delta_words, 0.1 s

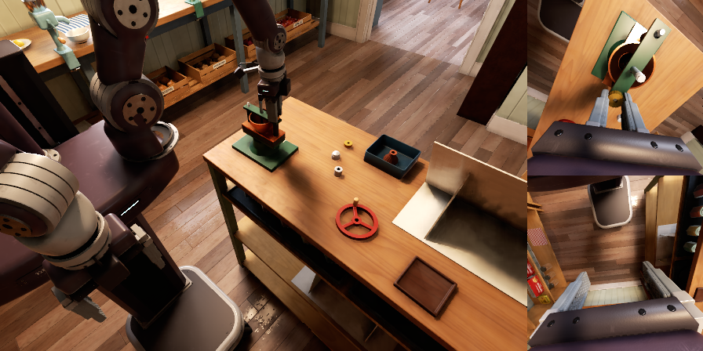R -240 428 171, 0 100 0, 66 0 75, 94. L -4 520 701, 2 100 0, 39 0 92, 25. Base. Camera 693, -5 75 66, 100 7 0

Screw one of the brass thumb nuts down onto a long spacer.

R right 0 tipaway 0 L left 2 tipaway 1 cw 27 close 25
